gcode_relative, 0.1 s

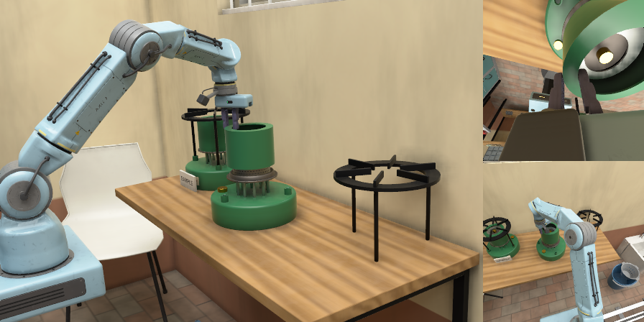R 642 110 267, 0 0 -100, 50 -86 0, 21. Base. Camera -81 -1221 533, 48 84 -24, 86 -51 -7

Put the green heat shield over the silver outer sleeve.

G91 G1 X0.2 Y0.3 Z-1.8 A0.0 B0.0 C0.0 S0.1
